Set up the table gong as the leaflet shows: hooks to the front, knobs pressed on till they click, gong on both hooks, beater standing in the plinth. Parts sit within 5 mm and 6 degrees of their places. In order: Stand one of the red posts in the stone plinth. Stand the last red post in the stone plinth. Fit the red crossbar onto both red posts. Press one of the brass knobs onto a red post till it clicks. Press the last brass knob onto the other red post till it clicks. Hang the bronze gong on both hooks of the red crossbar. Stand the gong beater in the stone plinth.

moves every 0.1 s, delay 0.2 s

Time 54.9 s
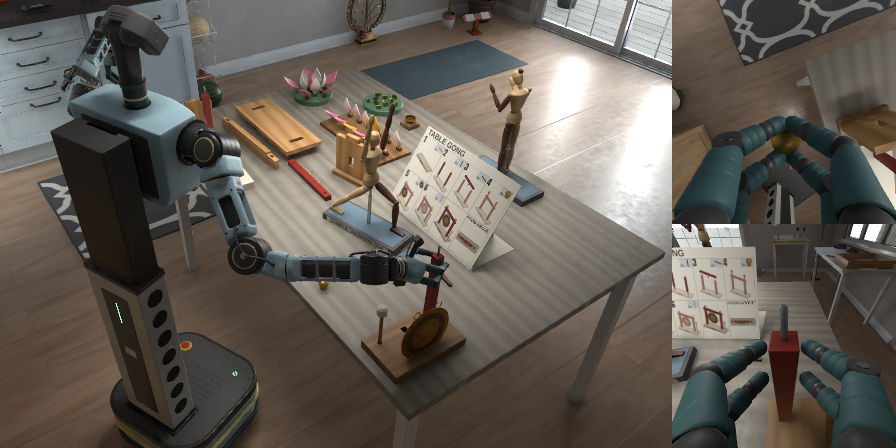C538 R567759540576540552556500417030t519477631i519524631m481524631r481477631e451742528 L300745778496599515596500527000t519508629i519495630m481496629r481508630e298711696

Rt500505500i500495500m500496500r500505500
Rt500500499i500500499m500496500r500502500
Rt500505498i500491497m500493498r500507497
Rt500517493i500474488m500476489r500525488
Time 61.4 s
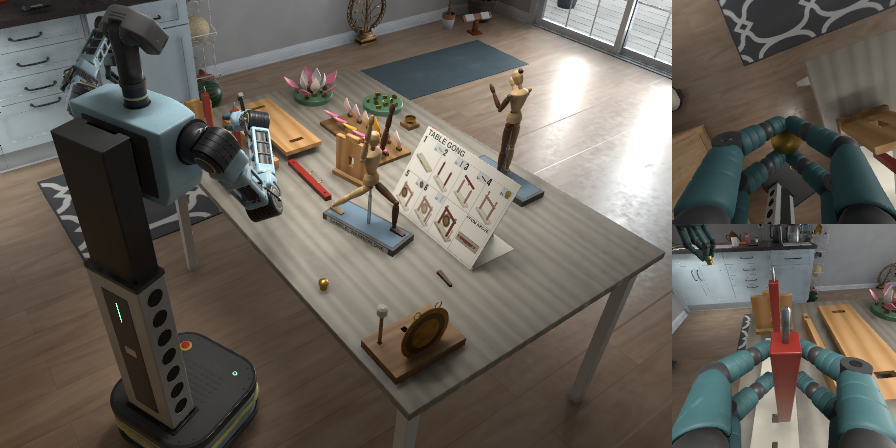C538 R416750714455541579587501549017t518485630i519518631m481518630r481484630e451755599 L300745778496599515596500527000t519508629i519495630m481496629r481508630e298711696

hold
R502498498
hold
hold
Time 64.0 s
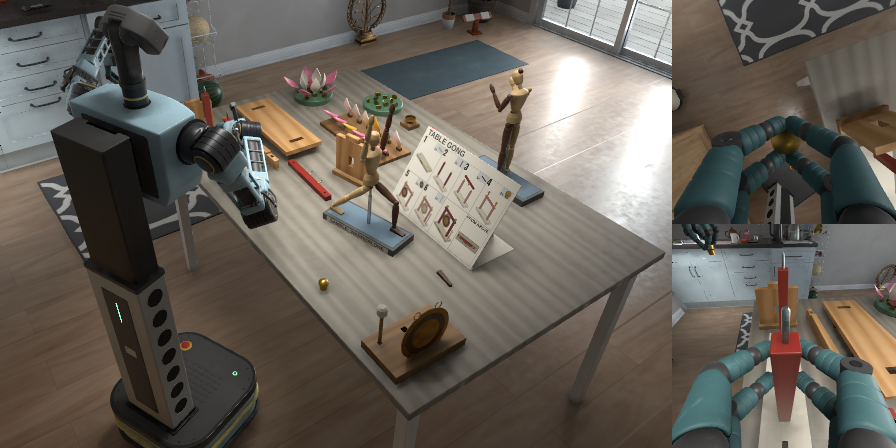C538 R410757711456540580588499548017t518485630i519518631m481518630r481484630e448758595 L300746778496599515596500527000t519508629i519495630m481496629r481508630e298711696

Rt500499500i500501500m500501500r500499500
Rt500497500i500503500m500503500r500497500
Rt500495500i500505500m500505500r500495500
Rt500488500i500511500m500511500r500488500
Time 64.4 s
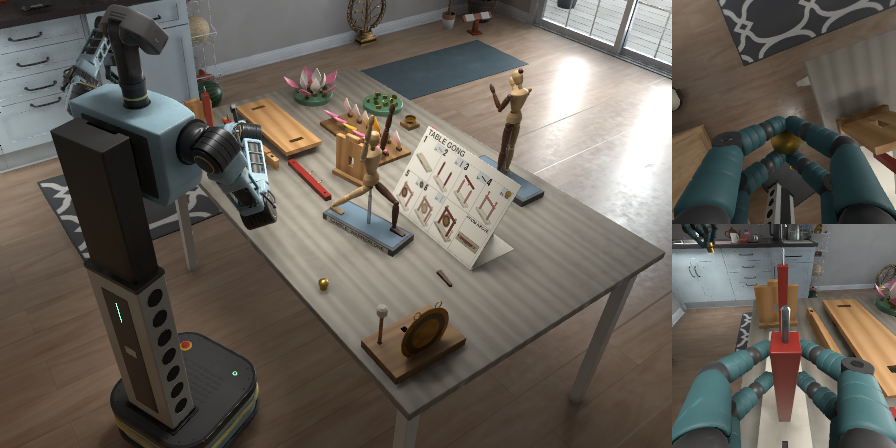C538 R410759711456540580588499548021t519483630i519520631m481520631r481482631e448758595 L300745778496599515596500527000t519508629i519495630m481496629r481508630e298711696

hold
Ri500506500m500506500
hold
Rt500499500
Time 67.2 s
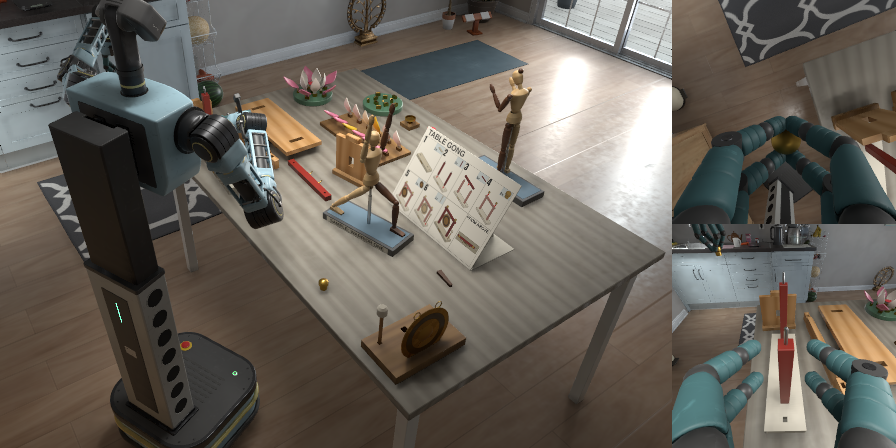C538 R416743700456541580588499548043t519470631i519530631m481530631r481470631e453750586 L300734778496599515596500527000t519508629i519495630m481496629r481508630e298702696

R500474498e500474501 L500473498e502473501
R500473498e500474501 L500472498e502473501
R500473498e500474501 L500472498e502474501
R500474498e500474501 L501473497e502474501
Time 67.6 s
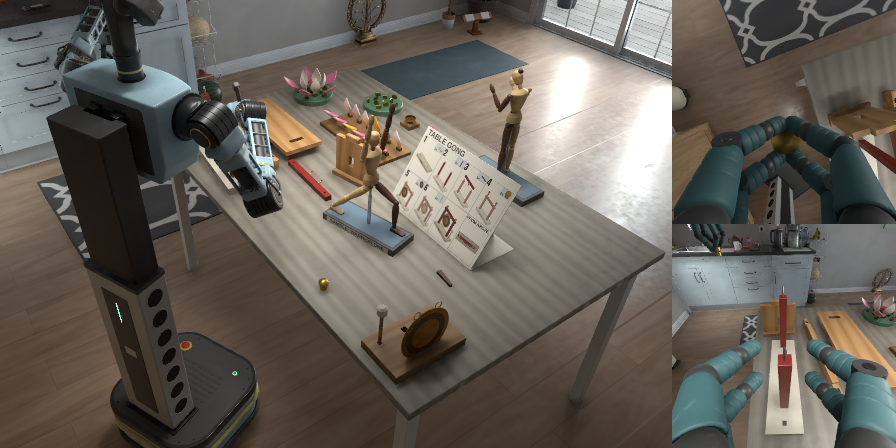C538 R416733700456541580588499548043t519470631i519530631m481530631r481470631e453741586 L300725778496599515596500527000t519508629i519495630m481496629r481508630e298693696

R500474498e500474501 L501473497e502474501
R501475498e500474501 L501475498e501474501
R501479498e499475499 L500478498e501476500
R501486498e499481499 L500485498e501482500
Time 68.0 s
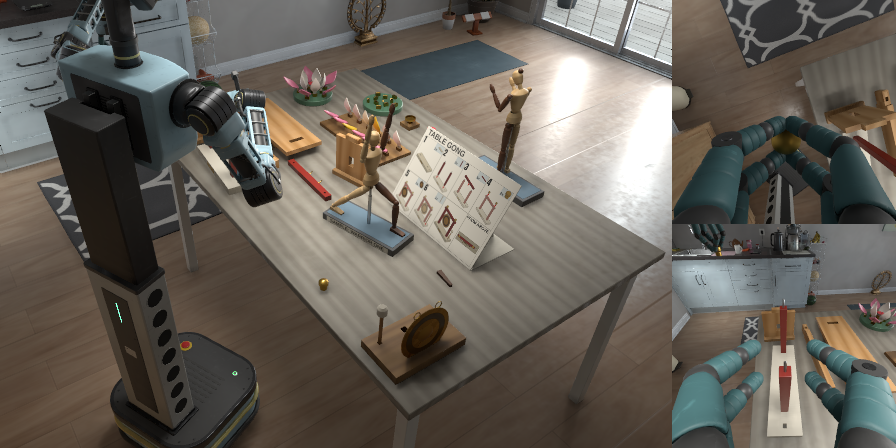C538 R416724700456541580588499548043t519470631i519530631m481530631r481470631e453732586 L300716778496599515596500527000t519508629i519495630m481496629r481508630e298684696

R500493498e499489500
hold
hold
hold
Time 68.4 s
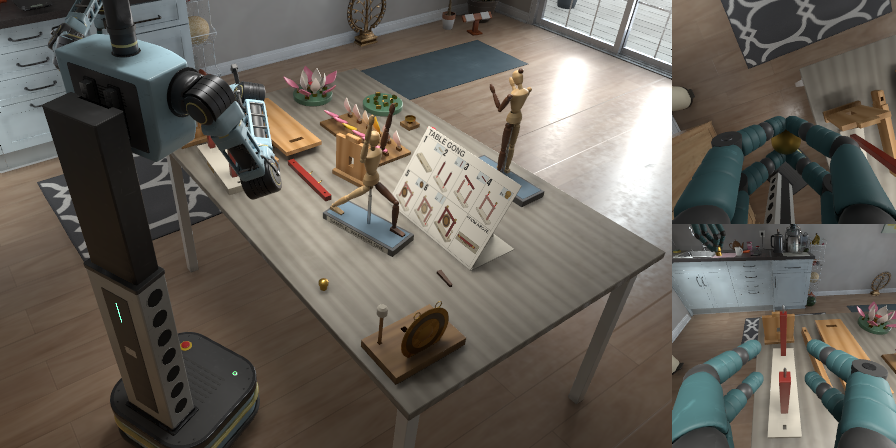C538 R416720700456541580588499548043t519470631i519530631m481530631r481470631e453725585 L300711778496599515596500527000t519508629i519495630m481496629r481508630e298677696

L501497497
hold
B501501500
B507505500
B516511500
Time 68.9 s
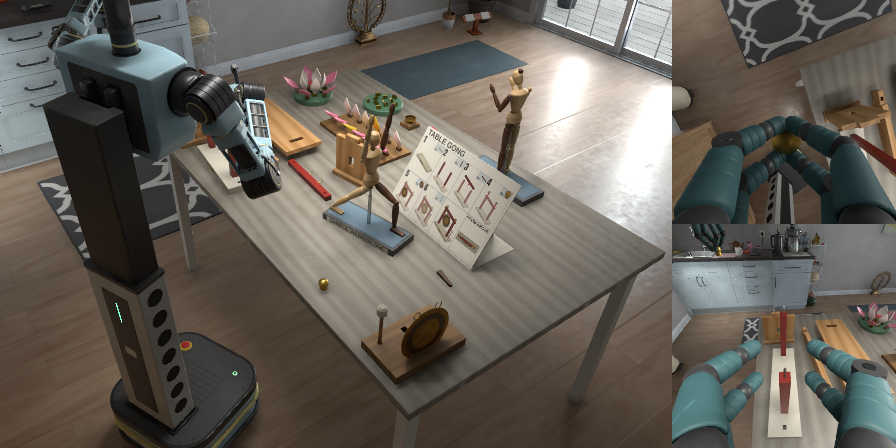C538 R416719700456541580588499548043t519470631i519530631m481530631r481470631e453725585 L300711778496599515596500527000t519508629i519495630m481496629r481508630e298677696

B526518499
B534524499
B540529499
B545532499
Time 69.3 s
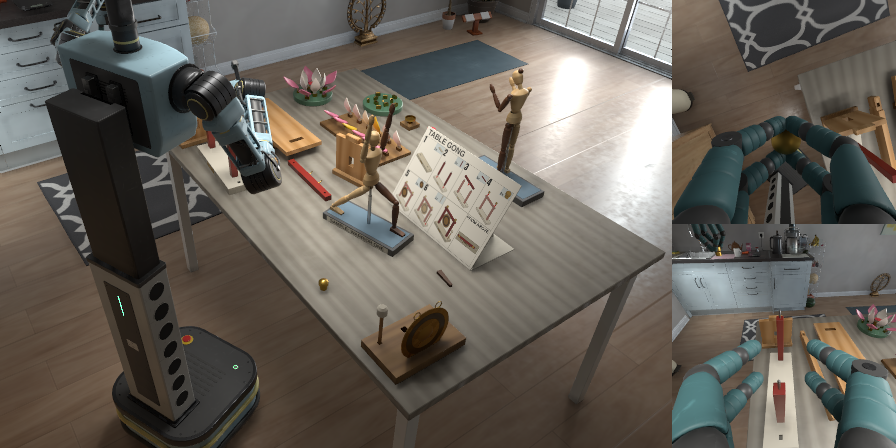C538 R416719709456540581588499548043t519470631i519530631m481530631r481470631e452725593 L300710787496599515596500527000t519508629i519495630m481496629r481508630e298677704

B549534499
B552536499
R501499497 B551536499
B549535499
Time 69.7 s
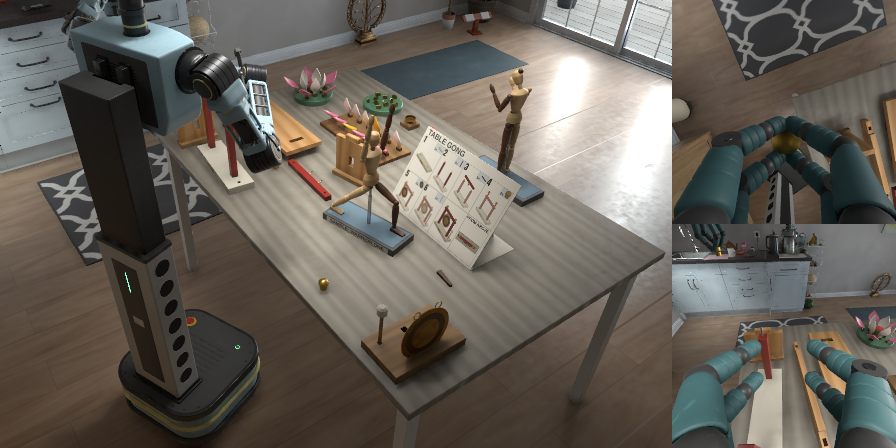C538 R414719735457541580588499548043t519470631i519530631m481530631r481470631e451725616 L299711813496599515596500526000t519508629i519495630m481496629r481508630e297677728

B546532499
B541529499
B534524499
B526518499
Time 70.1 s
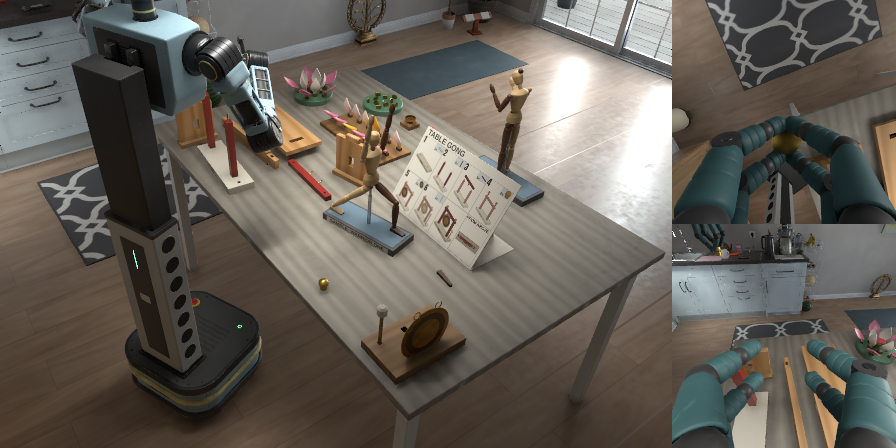C538 R414720761457541581588499548043t519470631i519530631m481530631r481470631e450725642 L298712840496599515597500526000t519508629i519495630m481496629r481508630e295677754

B517512500
B507506500
hold
hold
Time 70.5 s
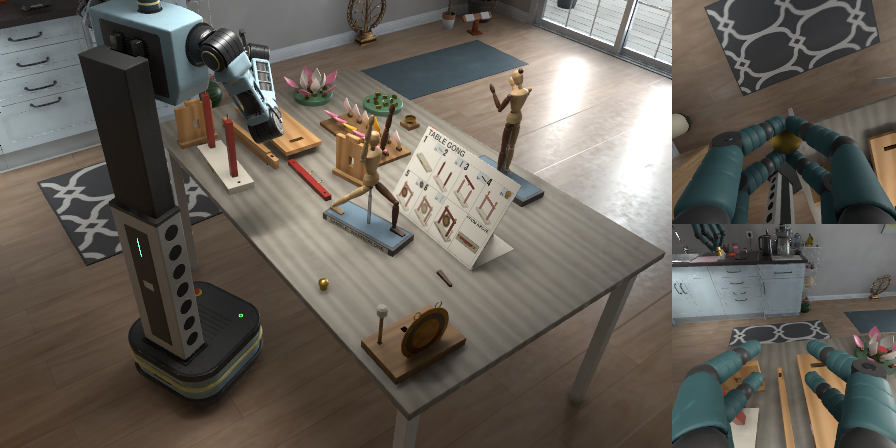C538 R413720773457541581588499547043t519470631i519530631m481530631r481470631e449725656 L298711853496599514597500526000t519508629i519495630m481496629r481508630e294677768

hold
hold
hold
hold
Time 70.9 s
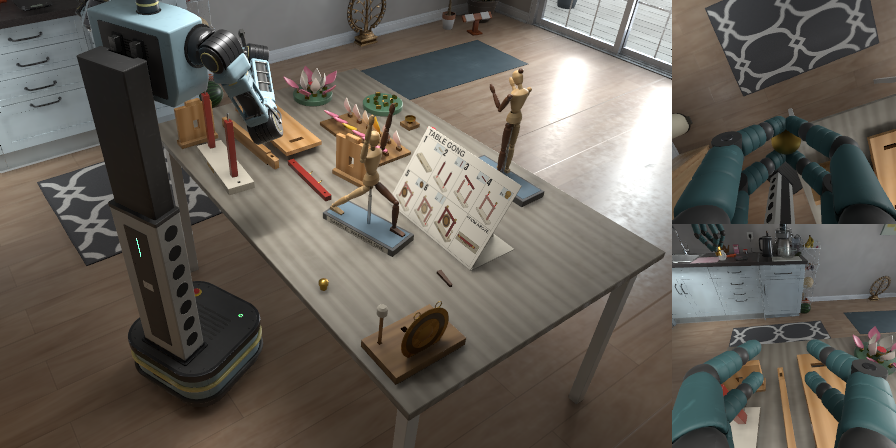C538 R413719772457540581588499547043t519470631i519530631m481530631r481470631e449725657 L298710851496599515597500526000t519508629i519495630m481496629r481508630e295677769

hold
hold
hold
hold
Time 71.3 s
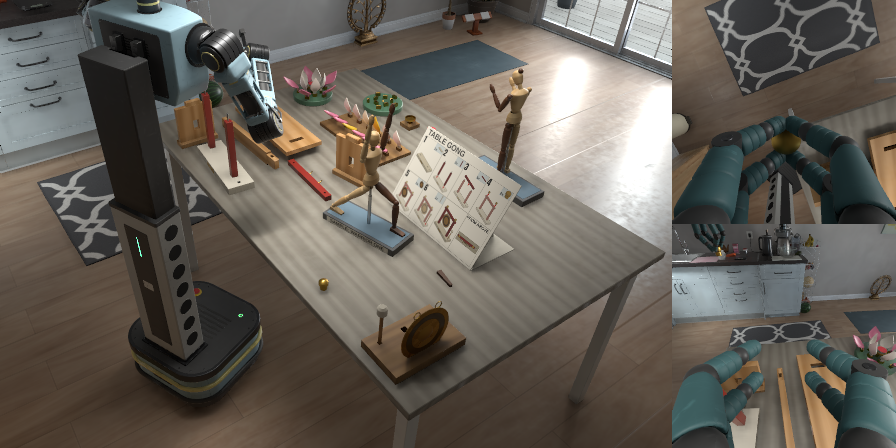C538 R413720773457541581588499547043t519470631i519530631m481530631r481470631e449725657 L298711852496599515597500526000t519508629i519495630m481496629r481508630e295677769

hold
R508501497499504502500t500496500i500504500m500504500r500497500
R515501494498508504500t500494500i500506500m500506500r500494500
R525502491496513507500
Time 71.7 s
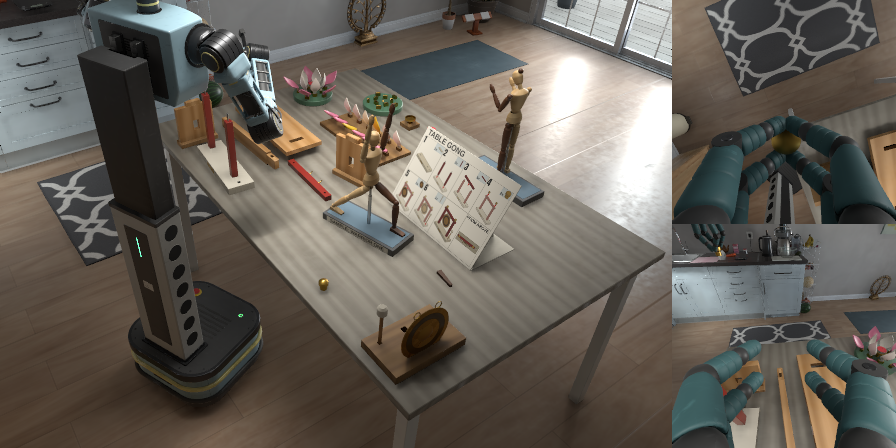C538 R413719773457541581588499547043t519470631i519530631m481530631r481470631e449725657 L298711852496599515597500526000t519508629i519495630m481496629r481508630e295677769

R530502489495516508500
R535504488495519509500
R536504488495520509500t500499500e485506486
R536504489495520510500e484506489
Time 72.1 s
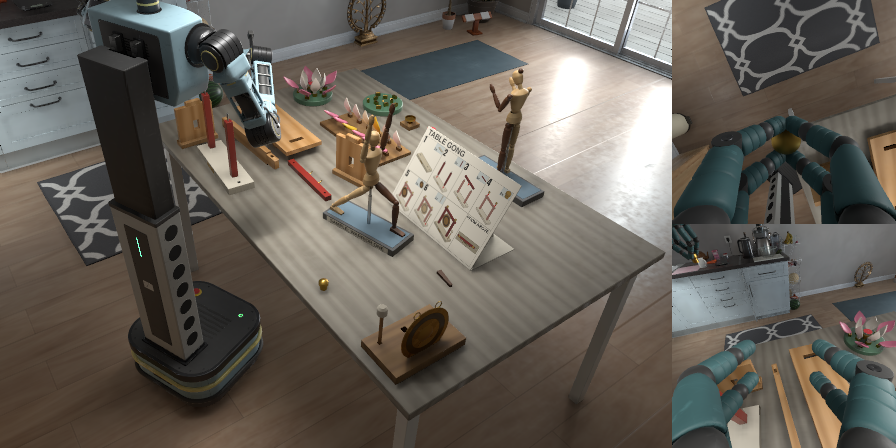C538 R422720770467542585594509532054t519465631i519535631m481535631r481465631e447726653 L298711852496599515597500526000t519508629i519495630m481496629r481508630e295677769

R536504489494520510500e484505492
R537504489494520510500e485504494
R537504489494520510500e485504497
R537504489494520510500
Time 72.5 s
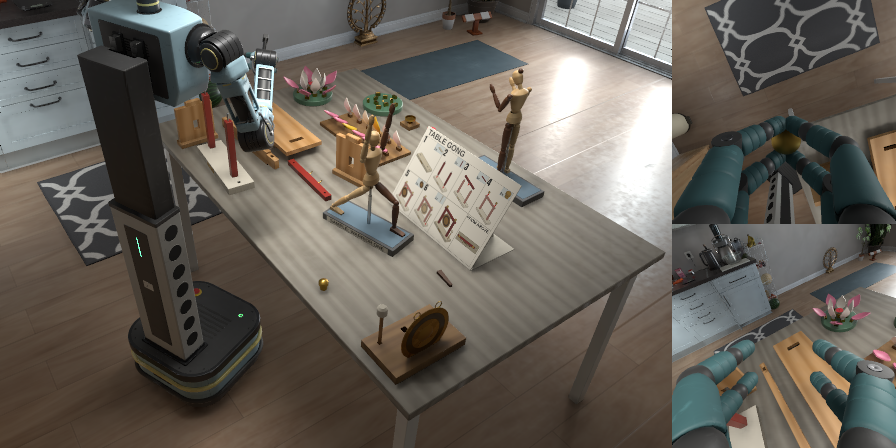C538 R435722767483544588597522508055t519464631i519535631m481535631r481464631e443728648 L298711852496599515597500526000t519508629i519495630m481496629r481508630e295677769

R537504489494520509500
R535505488494521509500
R534506488494521509500
R530507488495520510500e507498499
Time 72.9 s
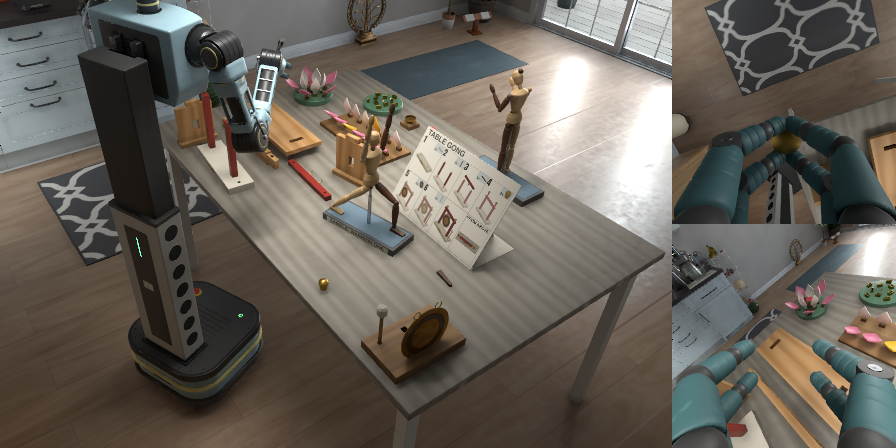C538 R449724763498550587593533483055t519464631i519535631m481535631r481464631e438729647 L298711852496599515597500526000t519508629i519495630m481496629r481508630e295677769

R528508487495520510500e549486488
R525509486494520510500e587467481
R525512485494520510500e597451483
R523515483494520510500e585443490
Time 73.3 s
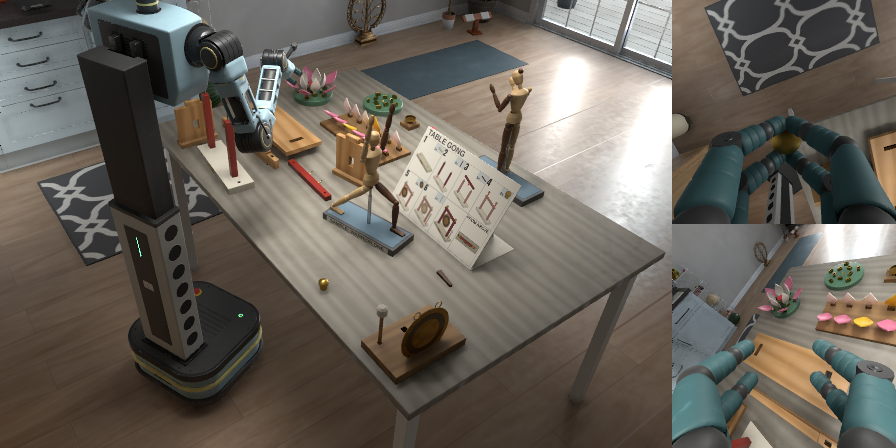C538 R459727759513556582581542458055t519464631i519535631m481535631r481464631e441728645 L298711852496599515597500526000t519508629i519495630m481496629r481508630e295677769

R521518482494520510500e562449497
R518518481494520510500e541460501
R514519481494520511500e524474502
R511520480494520511500e513484503
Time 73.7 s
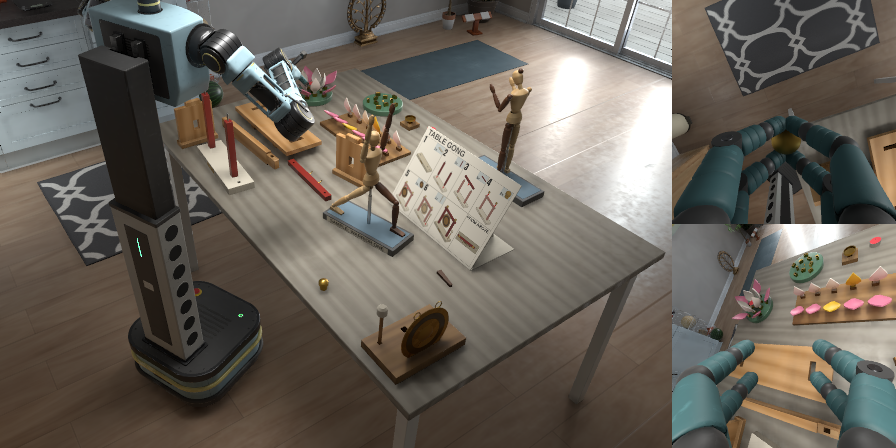C538 R468732754525564573562547437055t519464631i519535631m481535631r481464631e472711641 L298711852496599515597500526000t519508629i519495630m481496629r481508630e295677769

R509522480494520510500e506493504
R507524480494520510500e501499504
R506525479494519510500
R505524480494519510500
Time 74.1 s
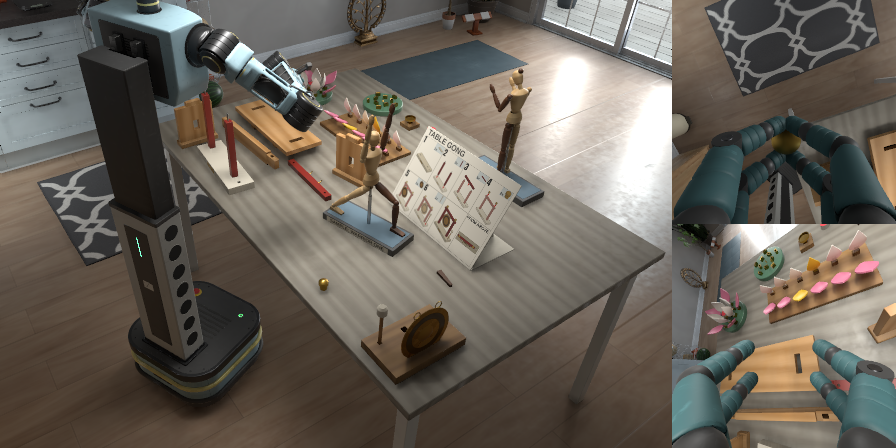C538 R472740747533572561538548421055t519464631i519535631m481535631r481464631e478703641 L298711852496599515597500526000t519508629i519495630m481496629r481508630e295677769

R504524479494520510500
R504524480494520510500
R505524480494520510500
R505525480494519510500
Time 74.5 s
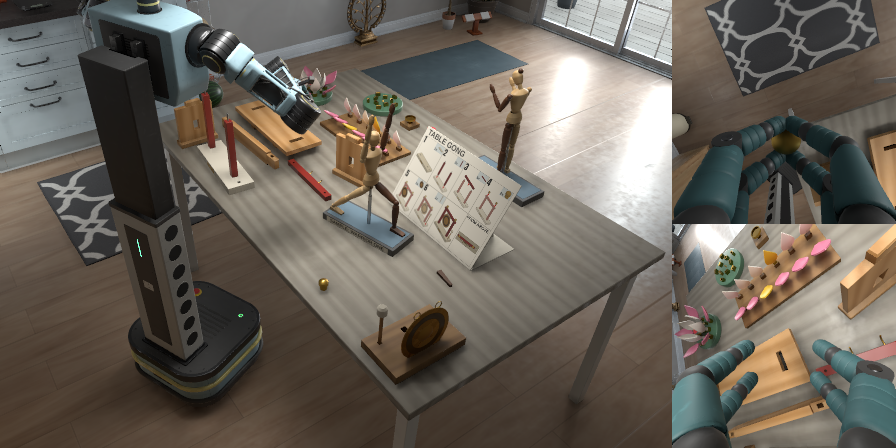C538 R474749740537580547512546412055t519464631i519535631m481535631r481464631e477705641 L298711852496599515597500526000t519508629i519495630m481496629r481508630e295677769

R505525480494520510500
R506525479494520509500
R506524479494520509500
R505524479494519510500
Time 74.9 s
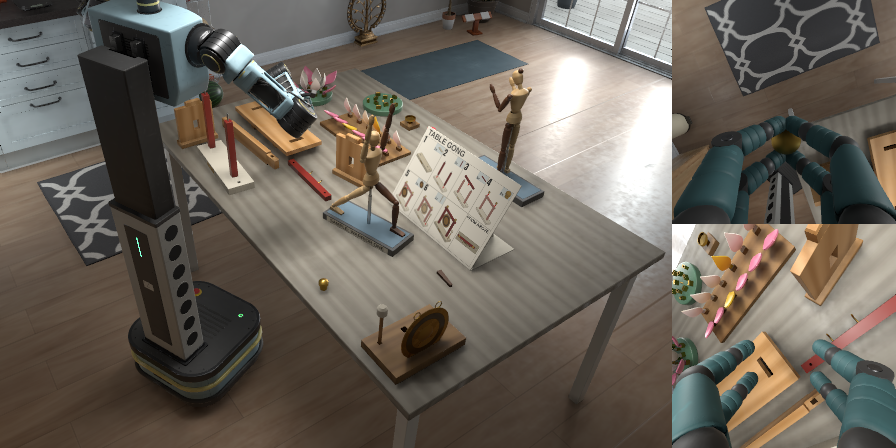C538 R475759733536588532484539409055t519464631i519535631m481535631r481464631e474708641 L298711852496599515597500526000t519508629i519495630m481496629r481508630e295677769

R505524480494520510500
R506525480495520510500
R506525480495520509500
R506525479494519509500
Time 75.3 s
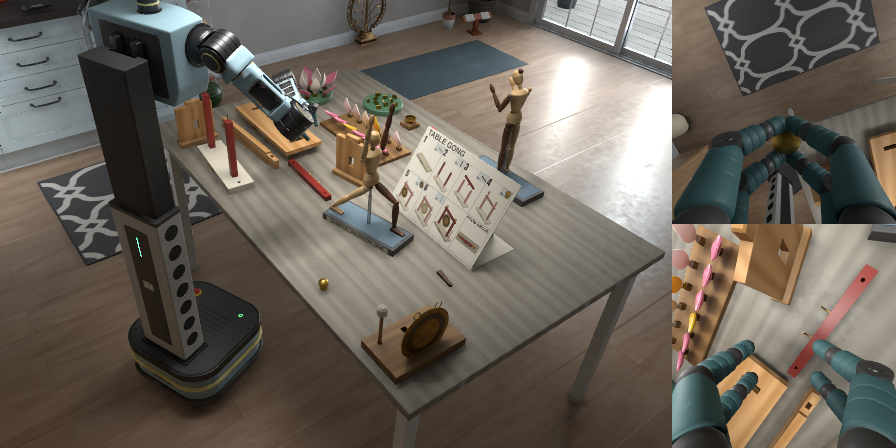C538 R477768726530594517458529414055t519464631i519535631m481535631r481464631e471711641 L298711852496599515597500526000t519508629i519495630m481496629r481508630e295677769

R506524479494519510500
R505525480494519510500
R506524480495520510500
R506524480495519509500
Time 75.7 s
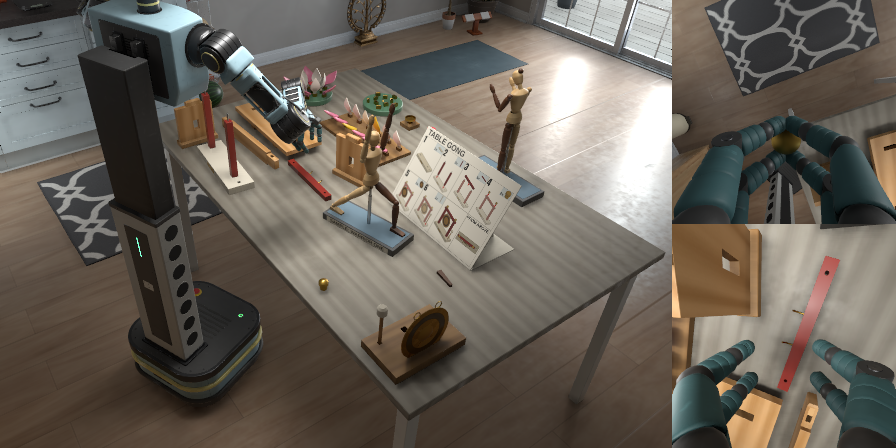C538 R479777719521598503436517425055t519464631i519535631m481535631r481464631e469713641 L298711852496599515597500526000t519508629i519495630m481496629r481508630e295677769

R505522481495517508500
R504517485496514507500
R503512489497510505500
R502507493499506503500
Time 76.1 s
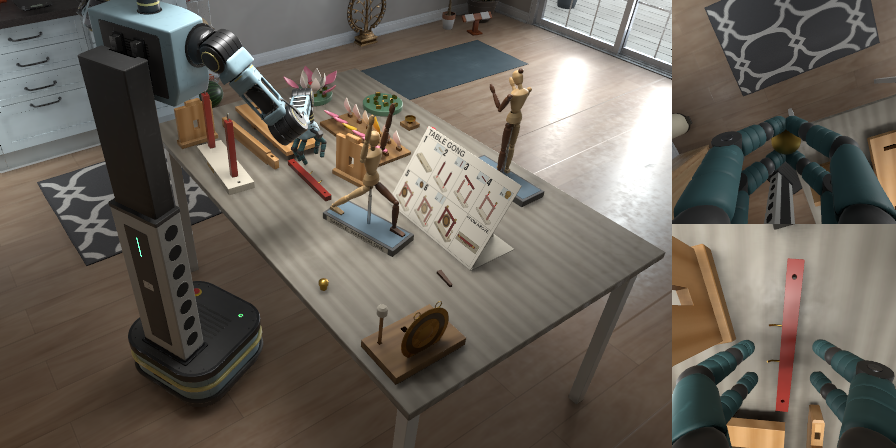C538 R480785712510599493419504441055t519464631i519535631m481535631r481464631e467715641 L298711852496599515597500526000t519508629i519495630m481496629r481508630e295677769

hold
R501500498500501500500
hold
hold
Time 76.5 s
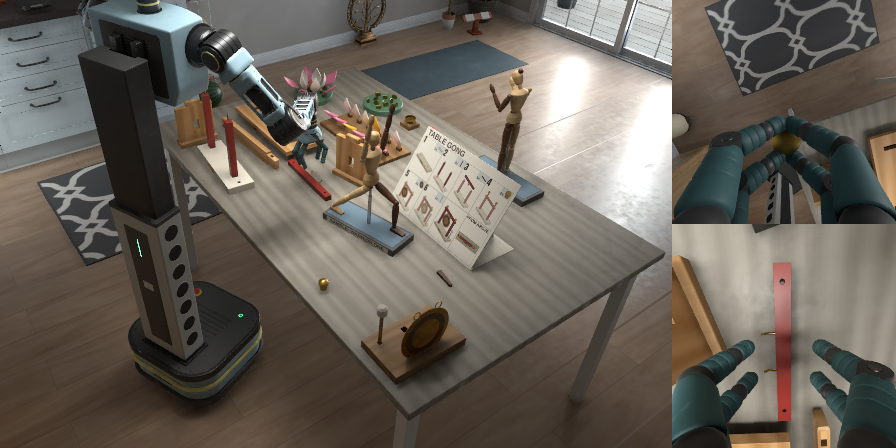C538 R481788710505599491415500447055t519464631i519535631m481535631r481464631e466715641 L298711852496599515597500526000t519508629i519495630m481496629r481508630e295677769

R498510502i500499500m500499500r500501500
R496521506t500507499i500489499m500489499r500511499
R494531510t500503500i500498500m500498500r500503500
R493536511500499500500t500509498i500487498m500487498r500513498
R495535508t500501500i500499500m500500501r500500501
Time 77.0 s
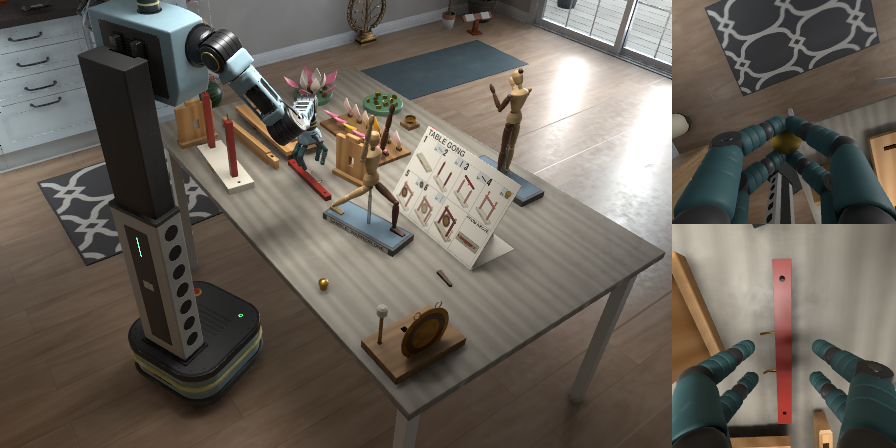C538 R481791711506599491415500448051t519465631i519533631m481533631r481467631e465716643 L298711851496599515597500526000t519508629i519495630m481496629r481508630e295677769

R496531505t500509499i500487498m500487498r500513498
R499526501t500499501i500504501m500504501r500496501e496501514
R500521499e498500512
R501513498
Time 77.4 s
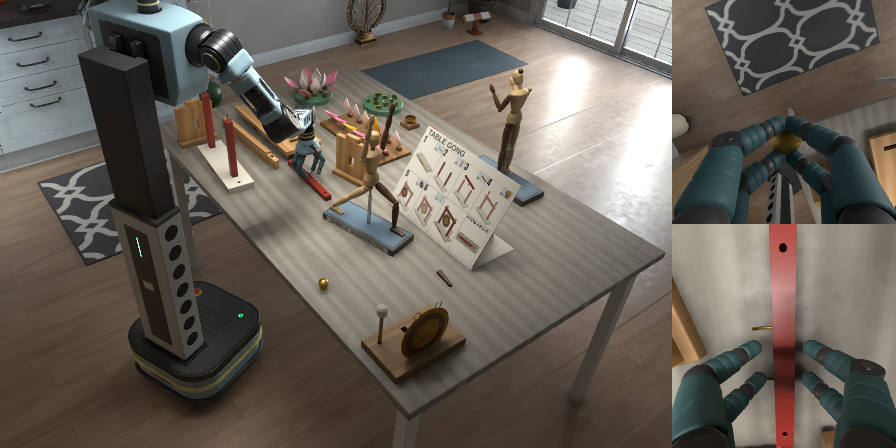C538 R479804715505599490415499447037t519472630i519525630m481526630r481474630e461719651 L298711852496599515597500526000t519508629i519495630m481496629r481508630e295677769

hold
hold
Rt500505500i500495500m500495500r500505500
Ri500495500m500495500r500505500
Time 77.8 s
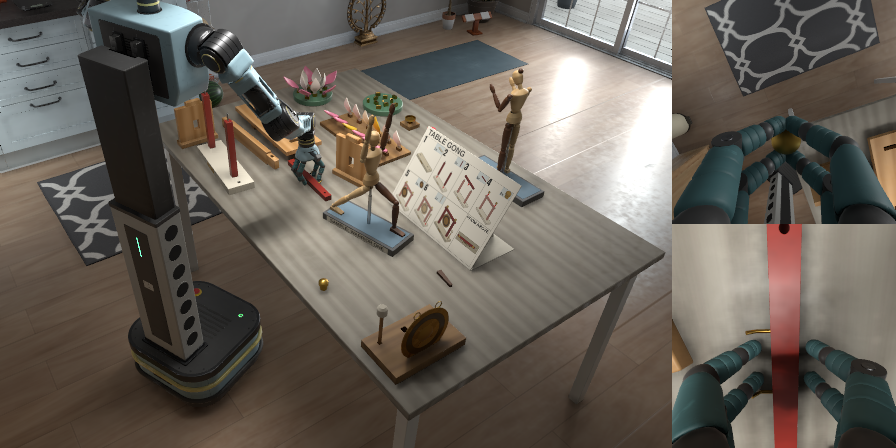C538 R479809715506599490415500447042t519471631i519529631m481529631r481471631e461719654 L298711852496599515597500526000t519508629i519495630m481496629r481508630e295677769

Rt500505500i500495500m500495500r500505500
Rt500505500i500495500m500495500r500505500
Rt500505500i500495500m500495500r500505500
Rt500505500i500495500m500495500r500505500
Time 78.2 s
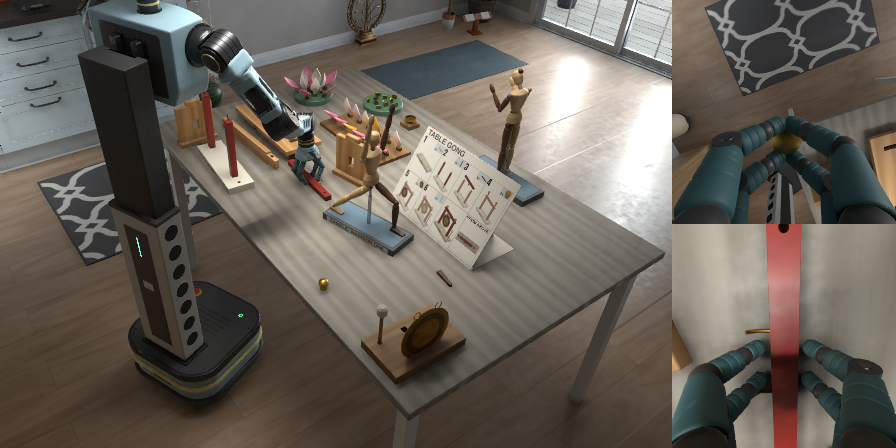C538 R479809715506599491415500447034t519475631i519525631m481525631r481475631e461719653 L298711852496599515597500526000t519508629i519495630m481496629r481508630e295677769

Rt500505500i500495500m500495500r500505500
Rt500505500i500495500m500495500r500505500
Rt500501500i500499500m500499500r500501500
Rt500510496i500485494m500485494r500514494
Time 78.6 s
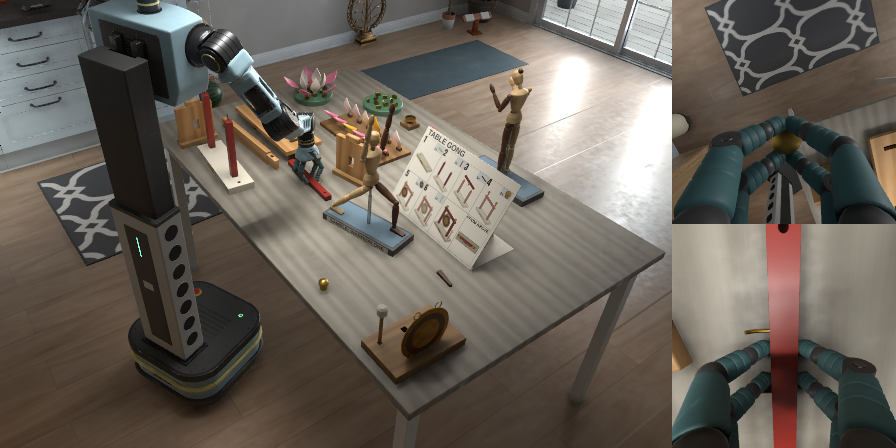C538 R479809715506599491415500447023t519481631i519520631m481520631r481480631e461719653 L298711852496599515597500526000t519508629i519495630m481496629r481508630e295677769

Rt500519491i500470486m500471486r500528486
R500500499t500526486i500462477m500462477r500537478
Rt500524487m500463478
Rt500523488
hold
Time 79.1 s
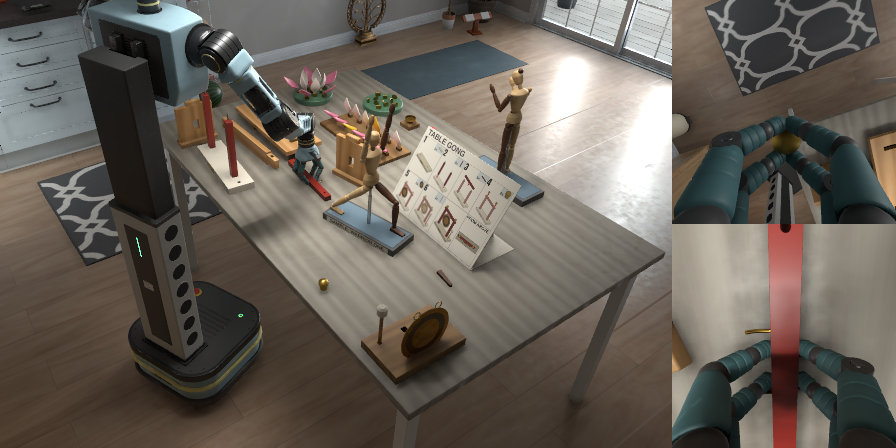C538 R479809715506599491415500447019t519483630i519519631m481519631r481483630e461719653 L298711852496599515597500526000t519508629i519495630m481496629r481508630e295677769

Rr500534480
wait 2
R500487499
R500473498500499500500
R497461496500495500500
R494457495500489500500
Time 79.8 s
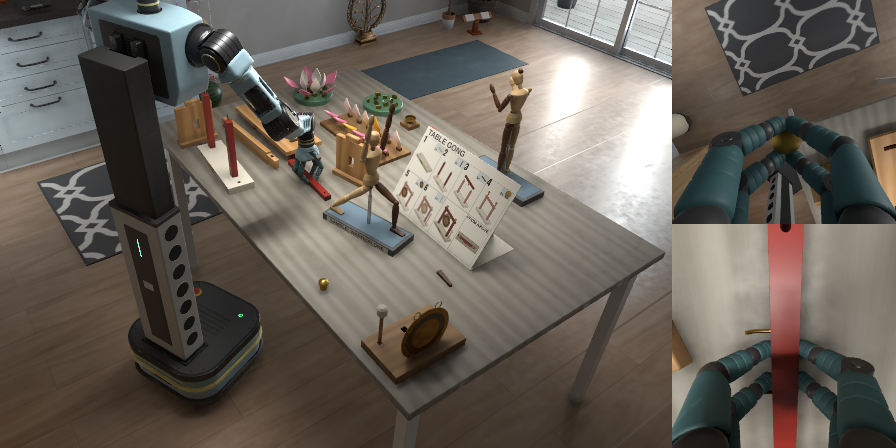C538 R478808715506599491415500447019t519484630i519519631m481518631r481483630e461719653 L298711852496599515597500526000t519508629i519495630m481496629r481508630e295677769

R490462494500483500500
R488470493500480500500
R487477492500478501500
R487479492500478501500
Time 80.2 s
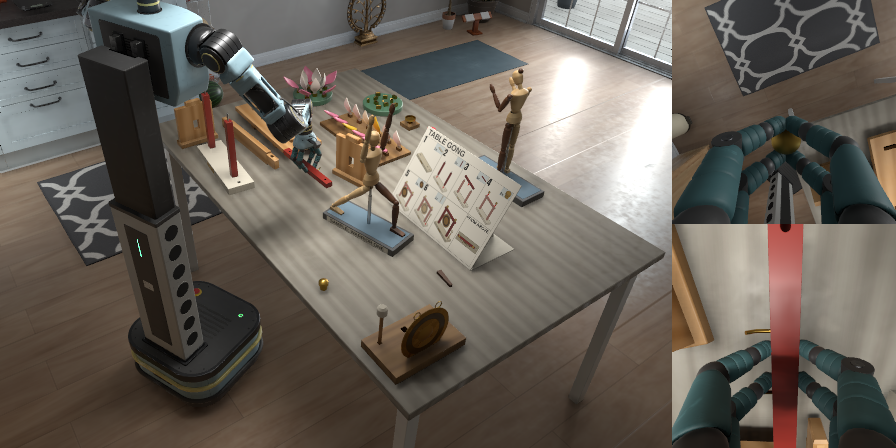C538 R477794714507599492422501438019t519484630i519519631m481518631r481483630e466716646 L298711851496599515597500526000t519508629i519495630m481496629r481508630e295677769

R487479492500477501500
R487479492500477500500
R487479492500477500500
R487479492499478500500
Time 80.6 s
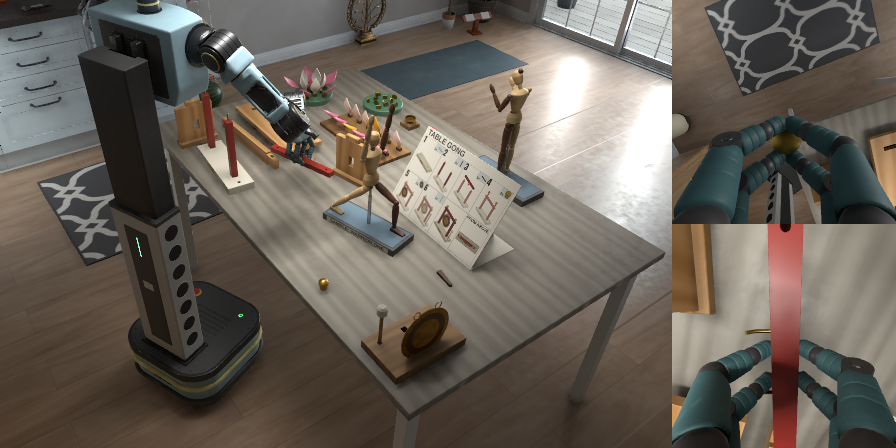C538 R472786712509599494442500419019t519484630i519519631m481518631r481483630e469712640 L298711852496599515597500526000t519508629i519495630m481496629r481508630e295677769

R487479492499478501500
R487479492500478501500
R487479492500477501500
R487479491500478500500
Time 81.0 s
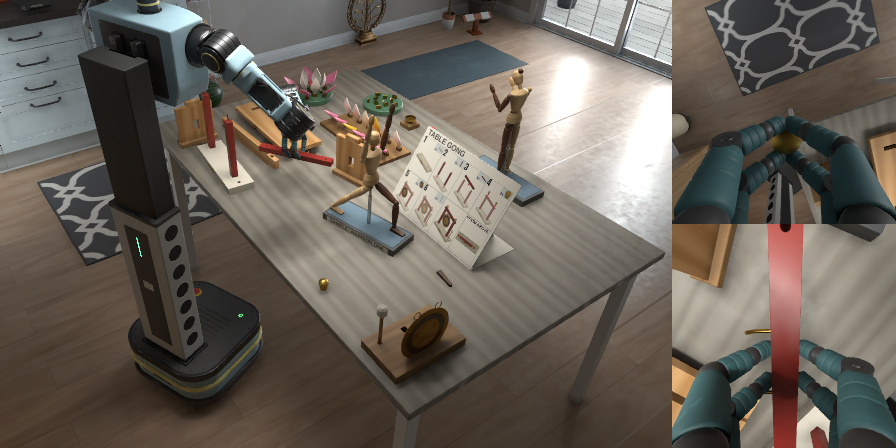C538 R467779709511599497467500406019t519484630i519519631m481518631r481483630e473709637 L298711852496599515597500526000t519508629i519495630m481496629r481508630e295677769

R487479492500478500500
R486479493500478500500
R485478495500477500500
R483476497500477500500
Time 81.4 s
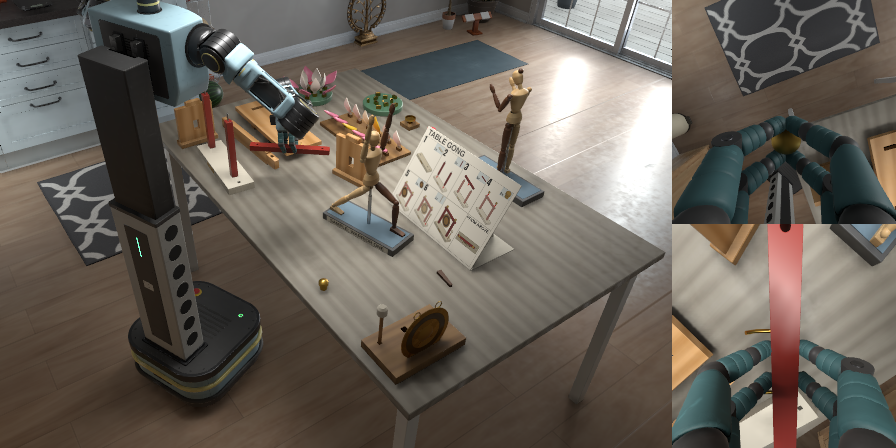C538 R462771707511599500494500400019t519484630i519519631m481518631r481483630e476705634 L298711852496599515597500526000t519508629i519495630m481496629r481508630e295677769

R481475499499478501500
R479474502499478501500
R478473505500478500500
R476471507500477500500
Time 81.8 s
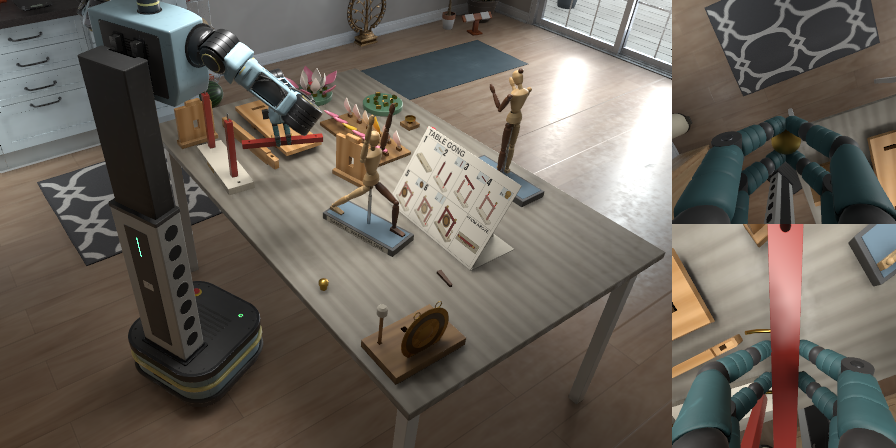C538 R456763706511599503523500403019t519484630i519519631m481518631r481483630e478702633 L298711852496599515597500526000t519508629i519495630m481496629r481508630e295677769

R473470510500477500500
R471468513500478501500
R469467516500478501500
R467466518500478500500e502496544
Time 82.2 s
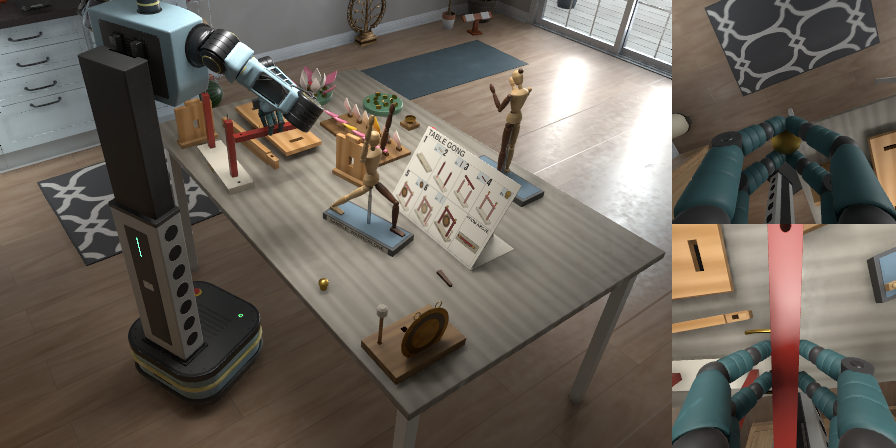C538 R448753709510599505549500413019t519484630i519519631m481518631r481483630e479702639 L298711852496599515597500526000t519508629i519495630m481496629r481508630e295677769

R465464521500477500500e506485553
R464463523500477500500t500522490i500462477e507475559
R463463524500478501500e503469561
R462462525500478501500e499462561
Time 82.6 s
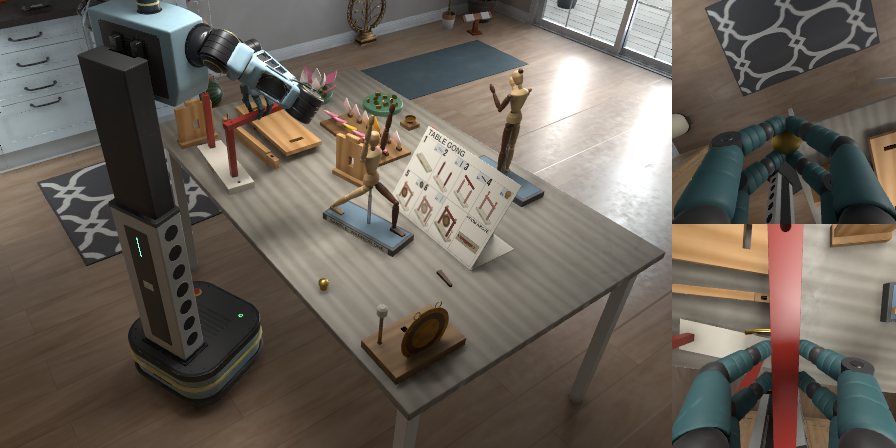C538 R436741716508599508571500430019t519484630i519519631m481518631r481483630e479701654 L298711852496599515597500526000t519508629i519495630m481496629r481508630e295677769

R462462525500478501500e495456559
R462461525500477501500e491450556
R463463524500478501500e486454549
R464466524500478501500e482459542
